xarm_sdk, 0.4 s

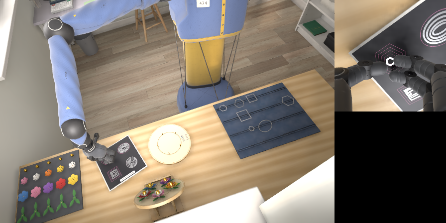R 782 -663 801, 0 2 -100, 15 99 2, 6, tips 0 -16 159, 15 14 161, -15 9 160. Base. Camera 1193 -225 1848, -53 -7 -84, 7 99 -13
arm.set_servo_cartesian([782.3, -662.7, 801.1, 178.9, -0.4, 171.5])
arm.set_gripper_position(33)
arm.move_thumb(0.0, -16.4, 158.6)
arm.move_index(15.2, 14.5, 160.7)
arm.move_middle(-15.2, 9.3, 159.5)
base.move(0.0, 0.0, 0.0)

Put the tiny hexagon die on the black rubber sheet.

arm.set_servo_cartesian([782.5, -662.0, 792.9, 178.8, -0.5, 171.0])
arm.set_gripper_position(13)
arm.move_thumb(0.0, -14.7, 157.7)
arm.move_index(15.2, 11.8, 159.8)
arm.move_middle(-15.2, 9.2, 159.6)
